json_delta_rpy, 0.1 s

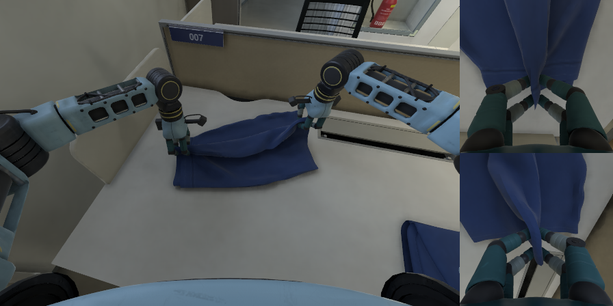R 573 -253 847, 19 1 -98, 98 6 19, 0, tips 19 -9 129, 19 7 128, -19 8 129, -19 -7 129. L 480 155 813, -16 -1 -99, -98 -6 16, 1, tips 19 9 129, 19 -8 128, -19 -7 128, -19 7 129. Base. Head 0 55. Camera 126 0 1310, 57 0 -82, 0 -100 0

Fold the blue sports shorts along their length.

{"right": {"position": {"x": 6.5, "y": 0.9, "z": -5.6}, "rotation": {"roll": 0.1, "pitch": 0.2, "yaw": 0.0}}, "left": {"position": {"x": 3.4, "y": 0.3, "z": -2.6}, "grip": 0.00}}
